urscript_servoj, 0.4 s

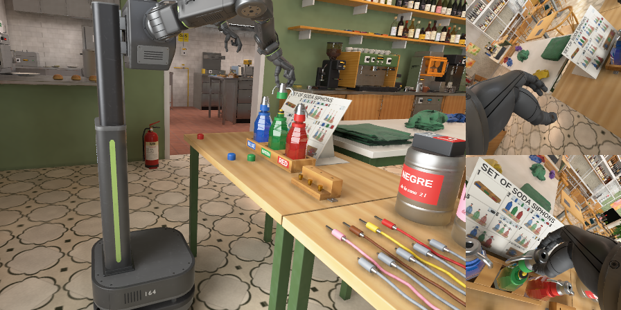R joints 113 50 -122 112 59 -62 84, 555 -220 1056, 0 0 -100, 98 -19 0, 25, tips 11 19 104, 20 57 105, 5 57 105, -9 36 47, -18 35 43. L joints 124 66 -110 99 102 -62 6, 544 300 1204, 0 -1 -100, -90 44 0, 44, tips 13 -11 104, 20 -68 106, 6 -67 105, -9 -34 56, -18 -33 50. Torso joints 791. Base. Camera -160 -1330 1123, 40 88 -28, 92 -40 5
servoj([1.9740, 0.8721, -2.1366, 1.9532, 1.0362, -1.0744, 1.4606]) # right
rq_move(175) # right
set_thumb([0.011, 0.019, 0.104]) # right
set_index([0.020, 0.057, 0.105]) # right
set_middle([0.005, 0.057, 0.105]) # right
set_ring([-0.009, 0.036, 0.047]) # right
set_little([-0.018, 0.035, 0.043]) # right
servoj([2.1656, 1.1534, -1.9177, 1.7203, 1.7754, -1.0871, 0.0995]) # left
rq_move(115) # left
set_thumb([0.013, -0.011, 0.104]) # left
set_index([0.020, -0.068, 0.106]) # left
set_middle([0.006, -0.067, 0.105]) # left
set_ring([-0.009, -0.034, 0.056]) # left
set_little([-0.018, -0.033, 0.050]) # left
set_torso([0.791])
set_base([0.000, 0.000, 0.0000])

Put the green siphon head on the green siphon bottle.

servoj([1.9130, 0.8664, -2.1496, 1.9707, 0.9607, -1.2062, 1.7055]) # right
rq_move(222) # right
set_thumb([0.014, 0.037, 0.099]) # right
set_index([0.019, 0.048, 0.103]) # right
set_middle([0.004, 0.048, 0.102]) # right
set_ring([-0.009, 0.035, 0.047]) # right
set_little([-0.018, 0.034, 0.044]) # right
set_thumb([0.013, -0.010, 0.104]) # left
set_middle([0.005, -0.068, 0.105]) # left
set_ring([-0.009, -0.034, 0.055]) # left
set_little([-0.018, -0.033, 0.049]) # left
set_base([0.000, 0.000, 0.0002])
